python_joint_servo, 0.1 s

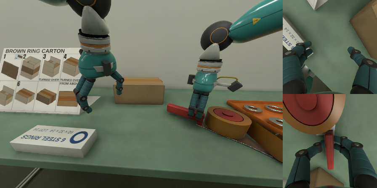R joints 90 66 -94 102 -86 67 97, 460 -245 41, 2 1 -100, -72 69 0, 15, tips 0 -18 145, 12 15 146, -12 15 146. L joints 101 42 -90 102 -102 77 34, 492 66 105, 32 9 -94, 62 -77 14, 95, tips 0 57 145, 12 -55 147, -12 -55 146. Torso joints 487. Base. Head -8 22. Camera 200 -13 231, 92 -13 -38, -14 -99 0
right.servo_j([1.573, 1.152, -1.643, 1.773, -1.501, 1.169, 1.685])
right.gripper.move(0.015)
right.move_thumb(0.000, -0.018, 0.145)
right.move_index(0.012, 0.015, 0.146)
right.move_middle(-0.012, 0.015, 0.146)
left.servo_j([1.767, 0.732, -1.574, 1.783, -1.789, 1.337, 0.595])
left.gripper.move(0.095)
left.move_thumb(0.000, 0.057, 0.145)
left.move_index(0.012, -0.055, 0.147)
left.move_middle(-0.012, -0.055, 0.146)
torso.move(0.487)
base.move(0.000, 0.000, 0.000)
head.move(-0.139, 0.384)

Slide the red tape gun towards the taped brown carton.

right.servo_j([1.575, 1.148, -1.639, 1.815, -1.521, 1.178, 1.569])
right.gripper.move(0.001)
right.move_thumb(0.000, 0.015, 0.126)
right.move_index(0.012, -0.010, 0.135)
right.move_middle(-0.012, -0.010, 0.134)
left.servo_j([1.754, 0.794, -1.550, 1.805, -1.717, 1.361, 0.649])
